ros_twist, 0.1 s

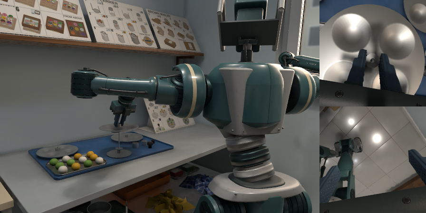R 269 -382 271, 0 0 -100, 0 -100 0, 110. L 438 393 158, 42 18 -89, 39 -92 0, 21. Base. Camera -722 510 419, 95 -26 -15, -26 -97 2

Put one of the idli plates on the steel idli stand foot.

right_twist: {linear: {x: 0.000, y: 0.000, z: 0.000}, angular: {x: 0.00, y: 0.00, z: 0.00}}
right_gripper: {position: 0.110}
left_twist: {linear: {x: -0.003, y: -0.007, z: -0.145}, angular: {x: 0.00, y: 0.00, z: 0.00}}
left_gripper: {position: 0.000}
cmd_vel: {linear: {x: 0.000, y: 0.000}, angular: {z: 0.00}}
